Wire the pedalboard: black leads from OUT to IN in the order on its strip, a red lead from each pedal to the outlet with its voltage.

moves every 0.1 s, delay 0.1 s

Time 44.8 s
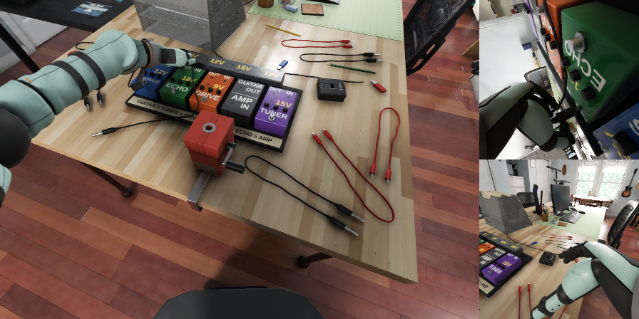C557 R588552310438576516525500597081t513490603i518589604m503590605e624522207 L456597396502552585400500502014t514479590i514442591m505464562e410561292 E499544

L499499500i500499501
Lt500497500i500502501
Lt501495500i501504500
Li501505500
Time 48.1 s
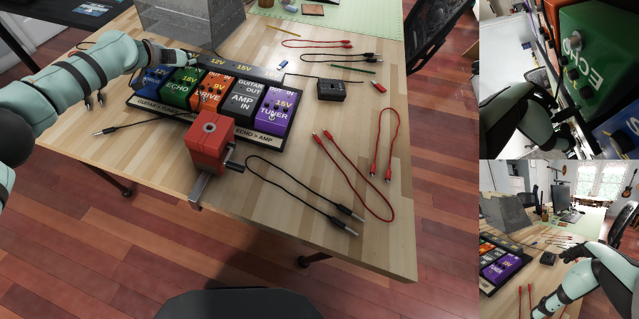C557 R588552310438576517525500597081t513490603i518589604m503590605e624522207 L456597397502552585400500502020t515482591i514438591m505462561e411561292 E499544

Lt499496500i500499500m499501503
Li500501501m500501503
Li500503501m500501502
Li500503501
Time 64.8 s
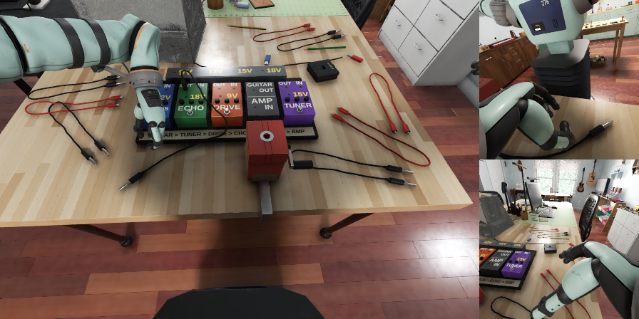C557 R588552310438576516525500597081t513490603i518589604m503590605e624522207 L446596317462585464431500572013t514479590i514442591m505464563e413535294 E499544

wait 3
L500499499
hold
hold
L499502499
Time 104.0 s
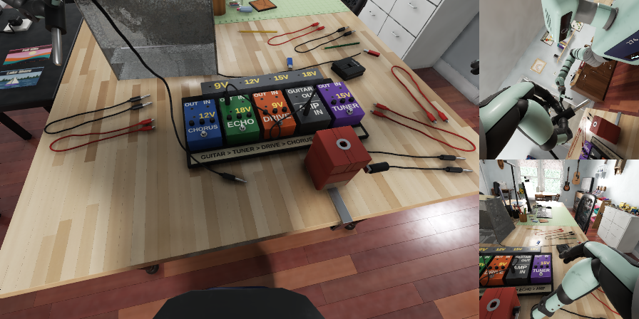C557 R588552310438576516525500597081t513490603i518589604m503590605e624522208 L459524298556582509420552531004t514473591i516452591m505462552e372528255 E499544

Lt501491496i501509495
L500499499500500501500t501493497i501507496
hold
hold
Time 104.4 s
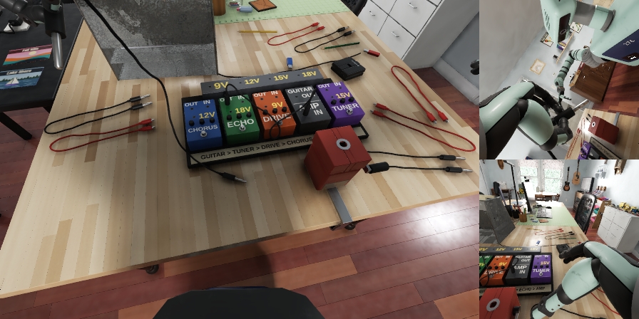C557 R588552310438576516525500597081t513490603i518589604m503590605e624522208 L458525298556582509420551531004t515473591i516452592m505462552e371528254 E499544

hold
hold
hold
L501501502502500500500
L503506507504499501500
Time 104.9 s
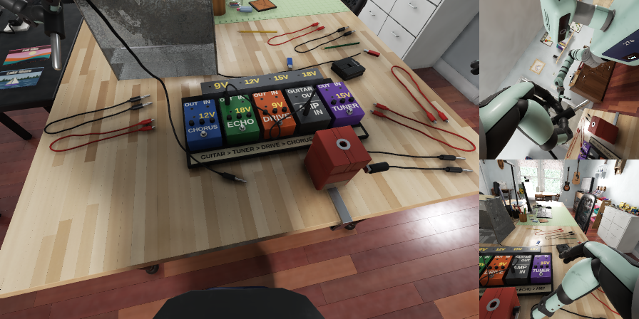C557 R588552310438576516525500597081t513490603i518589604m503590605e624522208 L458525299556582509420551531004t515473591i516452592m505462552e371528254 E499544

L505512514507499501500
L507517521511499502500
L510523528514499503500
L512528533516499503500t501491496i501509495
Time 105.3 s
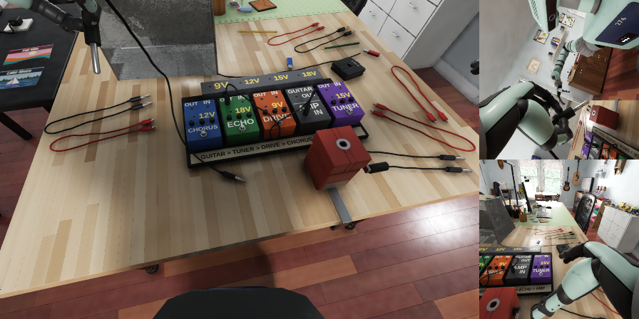C557 R588552310438576516525500597081t513490603i518589604m503590605e624522208 L461532307554582520418545536004t515473591i516452592m505462552e373530258 E499544

L513530535518498503500t501489495i501510494
L513531536518498504500t501488494i502511493
L513530535518498504500t502486493i503513491
L513530535518498503500t502485492i503514490
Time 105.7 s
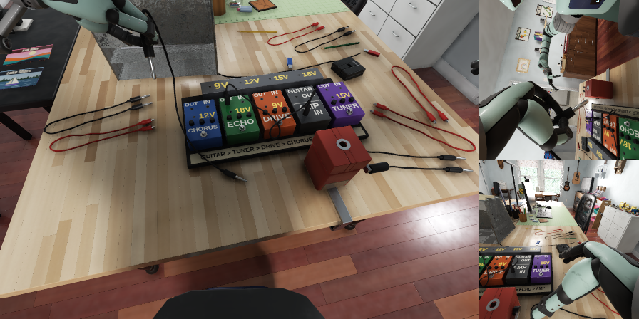C557 R588552310438576516526500597081t513490603i518589604m503590605e624522207 L467545324549576542416530545004t515473591i515452592m505462552e377535267 E499544

L513532536518498503500t502484491
L513532536518498504500
L512531536518498504500
L511531534517498503500
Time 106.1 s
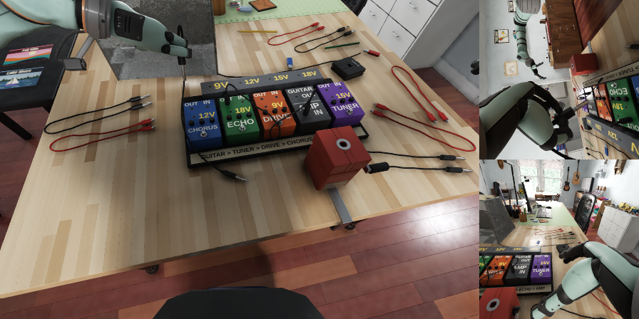C557 R588552310438576516526500597081t513490603i518589604m503590605e624522207 L473560341545565562414513549004t515473591i516452592m505462552e383543275 E499544

L510531528515498502500
L508530521512499502500
L504526513508499502500
L501521507504499501500
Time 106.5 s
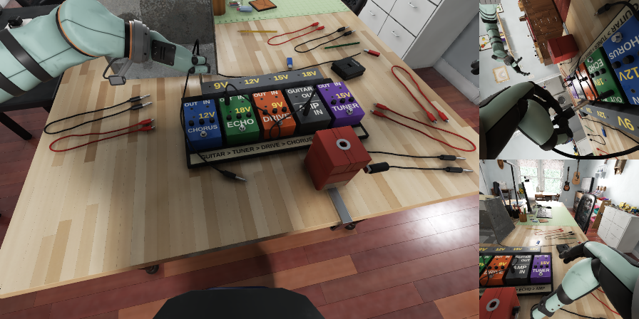C558 R588552310438576516526500597081t513490603i518589604m503590605e624522207 L477573353542553574413500549004t515473591i516452592m505462552e389551280 E499544

L500514502t502486493i502513491
L500508499t501491495i501509494
L499503499t501493497i501507496
hold
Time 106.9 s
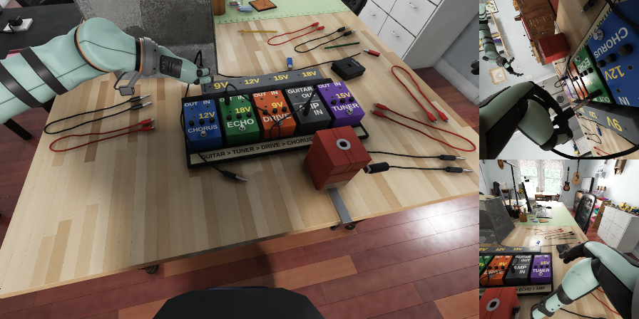C557 R588552310438576516525500597081t513490603i518589604m503590605e624522207 L477579355541552575413499549004t515474591i515452591m505462552e390556281 E499544

hold
hold
hold
hold
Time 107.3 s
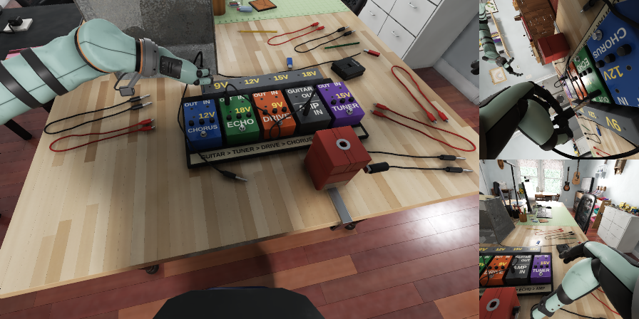C557 R588552310438576516525500597081t513490603i518589604m503590605e624522207 L477579355541552575413499548004t515473591i516452592m505462552e390556281 E499544

hold
hold
L499501500
L498506501
L497512501500500499500
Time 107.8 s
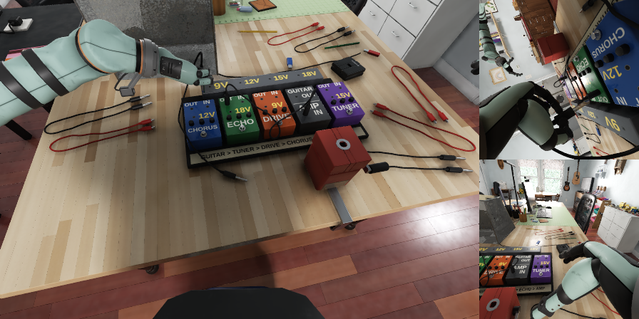C557 R588552310438576516525500597081t513490603i518589604m503590605e624522207 L477580355541552575413499548004t515473591i516452592m505462552e390556281 E499544

L497515501
L497515501500500499500
L498514500
L499509499
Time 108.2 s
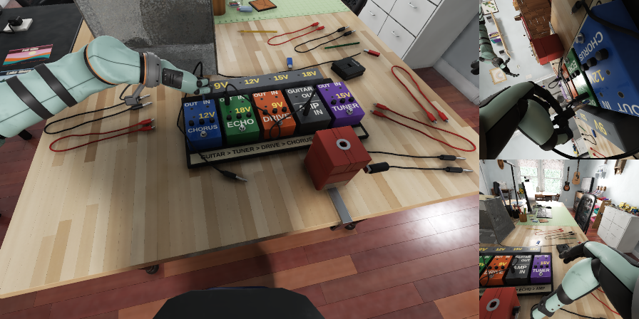C557 R588552310438576516525500597081t513490603i518589604m503590605e624522207 L476587356542551575413500549004t515473591i516452592m505462552e391561281 E499544

L500505499
hold
hold
L499499499
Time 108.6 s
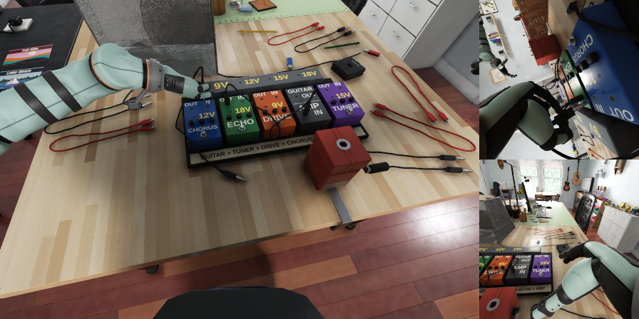C557 R588552310438576516525500597081t513490603i518589604m503590605e624522207 L476590356542551575413500549004t515473591i516452592m505462552e391563280 E499544

hold
hold
hold
L499499497504500498500
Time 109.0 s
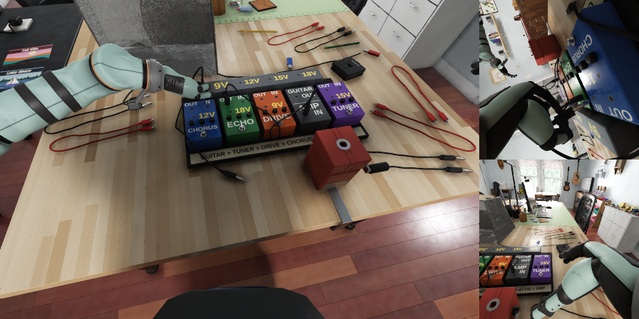C557 R588552310438576516525500597081t513490603i518589604m503590605e624522207 L476590356542551575413500549004t515473591i516452592m505462552e391563280 E499544

L498499495507500497500
L498501494508500496500
L498502495508500496500
L499502497
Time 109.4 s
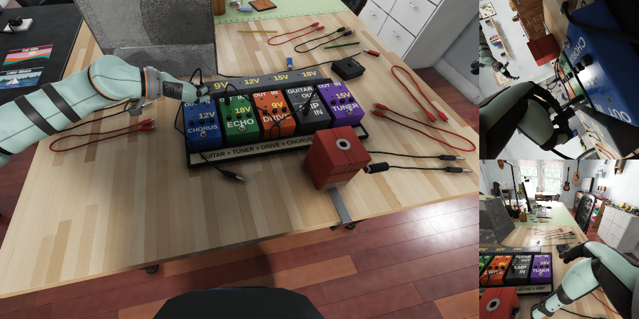C557 R588552310438576516525500597081t513490603i518589604m503590605e624522207 L476591355544542580413500549004t515473591i516452592m505462552e389567278 E499544

L501502499
L502502500
L503502500
L503501500
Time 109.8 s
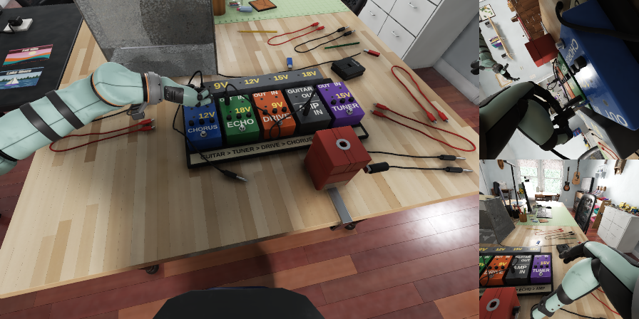C557 R588552310438576516525500597081t513490603i518589604m503590605e624522207 L476592355544539580413499549004t515473591i516452592m505462552e389569277 E499544

L503501501
L502502500
L500502499
hold
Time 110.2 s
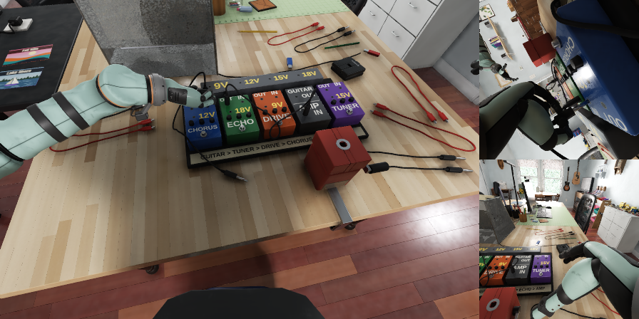C557 R588552310438576516525500597081t513490603i518589604m503590605e624522207 L477593355544539580413499549004t515473591i516452592m505462552e391570277 E499544

hold
hold
L499501498
L499503498
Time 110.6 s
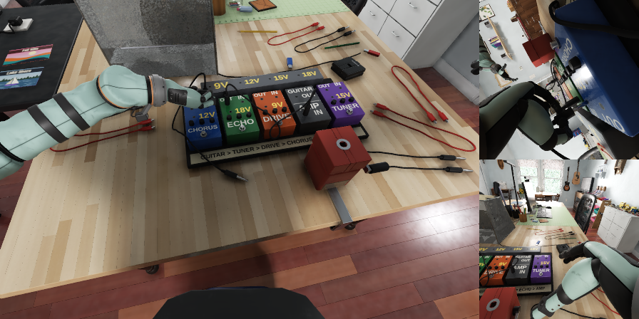C557 R588552310438576516525500597081t513490603i518589604m503590605e624522207 L477594355544539580413499549004t515473591i516452592m505462552e391571277 E499544

L499504499
L499504499
L500503499
L500503499t502492496i501508495
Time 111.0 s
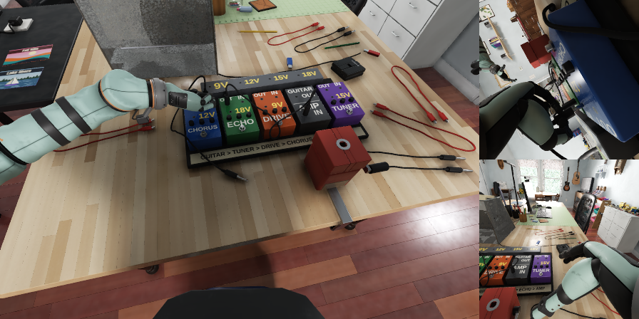C557 R588552310438576516525500597081t513490603i518589604m503590605e624522207 L477596355544539581413499549004t515473591i516452592m505462552e391572277 E499544

L499502499t502490496i501509494
Lt503488495i502511493
Lt503487494i502512492
Lt503485492i503513491
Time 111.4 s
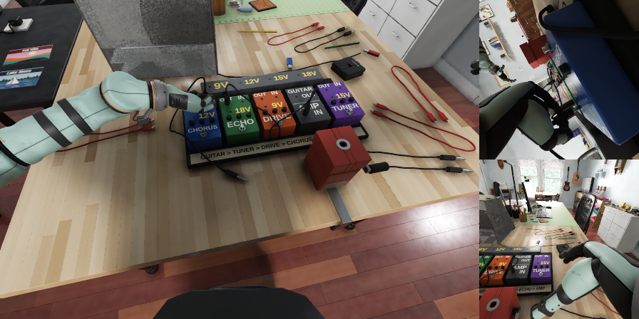C557 R588552310438576516525500597081t513490603i518589604m503590605e624522207 L477597355544539580413499549004t515474591i515452591m505462552e391573277 E499544

Lt503484491i503514490
Lt502489495i502510494
Lt500497499i500502499
L500498499t500501500i500499500
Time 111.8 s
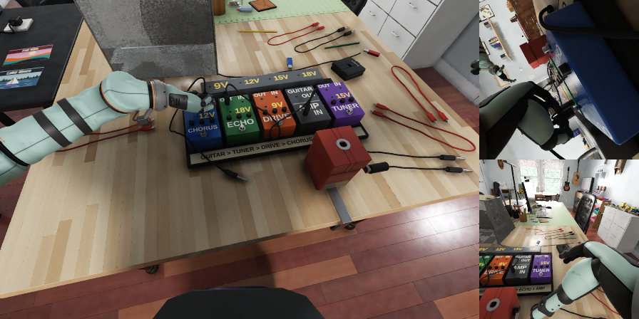C557 R588552310438576516525500597081t513490603i518589604m503590605e624522207 L477597355544539580413499549004t515474591i516452591m505462552e391573277 E499544

L500498499499499500500t500502500i500498500
L500497500496499502500t500503500i499498500
L500496501494500503500t500503500i499497500
L500496501493500503500t499506501i498492500m500501502
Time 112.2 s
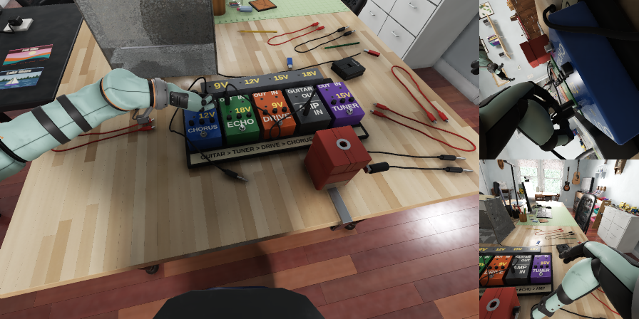C557 R588552310438576516525500597081t513490603i518589604m503590605e624522207 L477597355543544579412499548007t515476591i515450592m505462552e391571278 E499544

L500497501494500503500t499503500i499493500m500501505
L500498500496500502500
L500498499498500501500m500500505
Lt500500499i500499500m500500505
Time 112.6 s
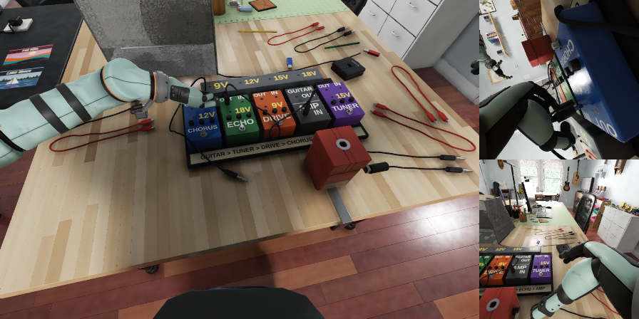C557 R588552310438576516525500597081t513490603i518589604m503590605e624522207 L477596356541551575412500548014t514479591i514443592m505463557e392566280 E499544

Lm500500505
Lt501496500i501504500
Lt501495500i501505500
Lt500496500i500505500
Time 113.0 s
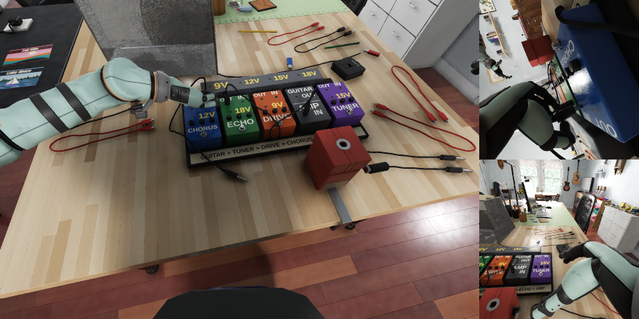C557 R588552310438576516525500597081t513490603i518589604m503590605e624522207 L477596356541551575412500548011t515478591i515444592m505463562e392566280 E499544

Lt500497500i500505500
Li501505500
Lt500498500i501505500
Lt500502499i500501499
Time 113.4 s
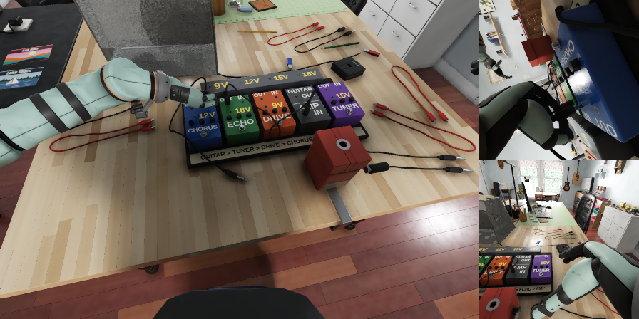C557 R588552310438576516525500597081t513490603i518589604m503590605e624522207 L477596356541551575412500548005t515474591i515450592m505463562e392566280 E499544

Lt501495497i501506496m500500499
Lt501489494i502511493m500500497
Lt501486493i502513492
Lm500500497
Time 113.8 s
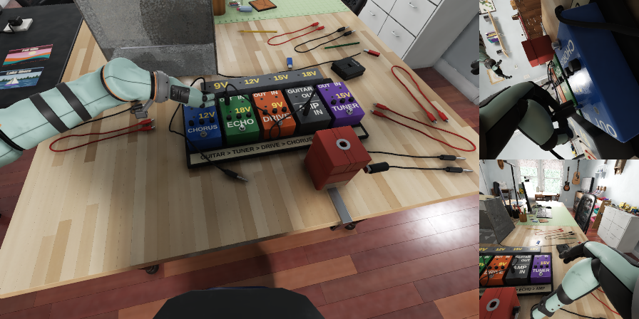C557 R588552310438576516525500597081t513490603i518589604m503590605e624522207 L477596356541551575412500548003t515473589i516452591m505463560e392566280 E499544

L499498499t501486494i502513493m500500497
Li501514492
Lm500500497
Lt502487493
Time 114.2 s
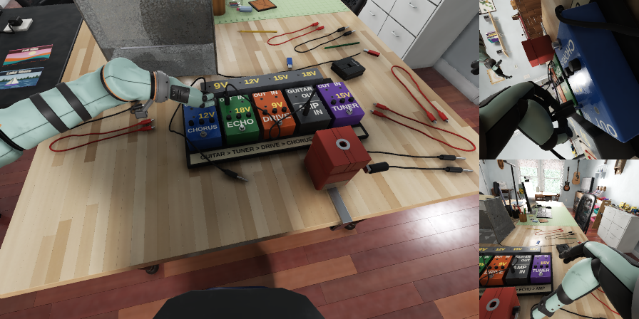C557 R588552310438576516525500597081t513490603i518589604m503590605e624522207 L477596356541551575412500548002t515472590i516452591m505463557e392566280 E499544

hold
L500500499t502481488i504518486m500500498
L500505499t503476484i505522482
L500509499i506522482m500499498
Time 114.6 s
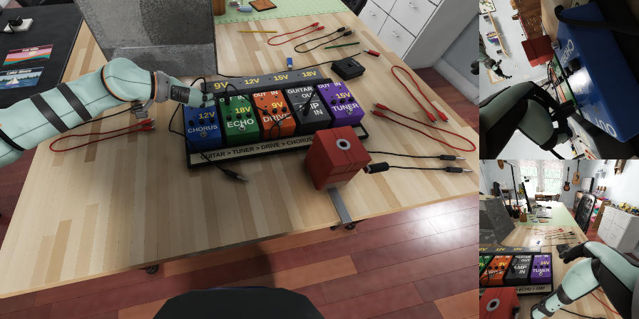C557 R588552310438576516525500597081t513490603i518589604m503590605e624522207 L478597356541551576412500548002t514472590i516452591m505463554e393567281 E499544

L499510499t504475483i506524481
L499511500
L500511501
L499509501
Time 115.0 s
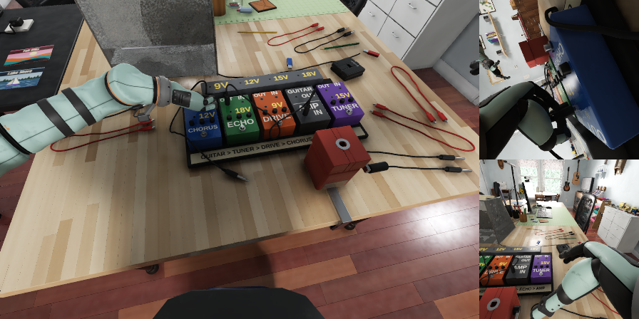C557 R588552310438576516525500597081t513490603i518589604m503590605e624522208 L478600357541551575412500548002t513471590i515452592m505462553e393569281 E499544

L500508501
L500507501
hold
hold
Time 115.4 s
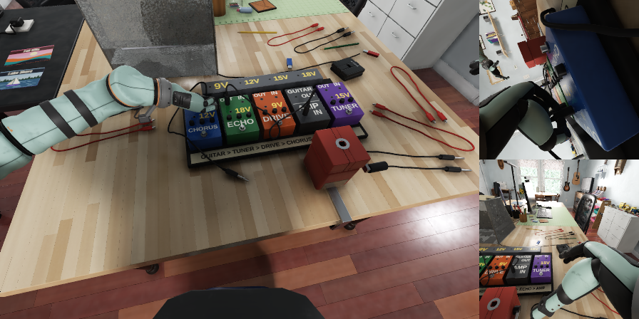C557 R588552311438576517525500597081t513490603i518589604m503590605e624522209 L477601357541551576412500548002t513471589i515452592m505462553e394570281 E499544

L500504500
L500501499
L500499499
L500497499
L500496499
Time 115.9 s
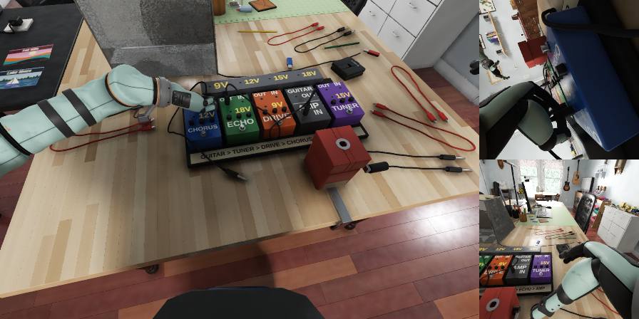C557 R588552310438576516525500597081t513490603i518589604m503590605e624522208 L477600356541551575412500548002t514471590i515452592m505462553e393569280 E499544

L500495499
hold
hold
Lt502480487i504519486
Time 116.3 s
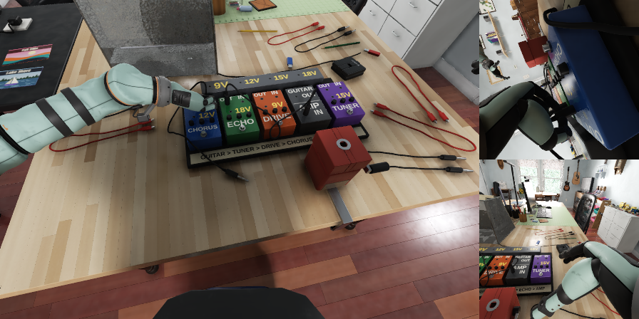C558 R588552310438576516526500597081t513490603i518589604m503590605e624522207 L478600356541551575412500548002t515472590i515452592m505462553e393568280 E499544

Lt500493496i501508496
Lt500501500i499500500
Lt500501500i500499500
Lt500501500i500498500
Lt499502499i500498499
Lt499505500i499494499m500500501
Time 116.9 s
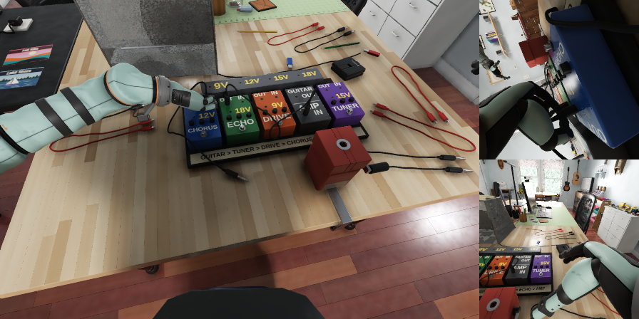C557 R588552310438576516525500597081t513490603i518589604m503590605e624522207 L478599356541551576412500548006t516474591i515450592m505462553e393568280 E499544

Lt498508500i499492499m500501505
Lt499504500i499494500m500500505
Lt499500500m500500505
Lt500498500m500500505
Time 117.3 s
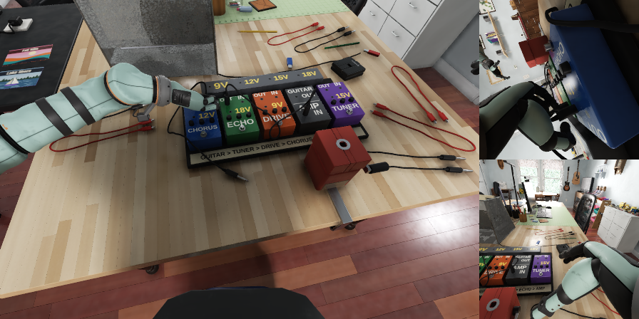C557 R588552310438576516525500597081t513490603i518589604m503590605e624522207 L478599356541551575412500548016t514481590i514443591m505463557e393568280 E499544

L498497497m500501504
L497494494
L496488492
L495481490
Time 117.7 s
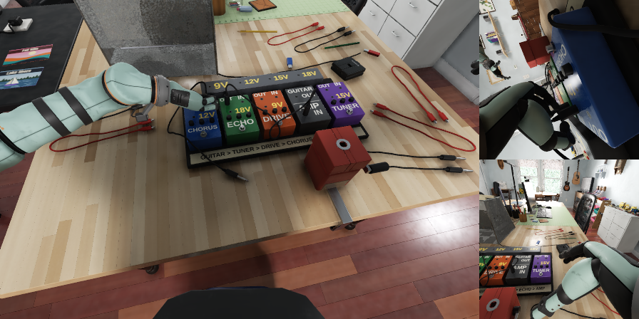C558 R588552310438576516525500597081t513490603i518589604m503590605e624522207 L477598355541551575412500548014t514479590i514442592m505464562e391566279 E499544

L495473491
L497467493
L497465492
L495465490
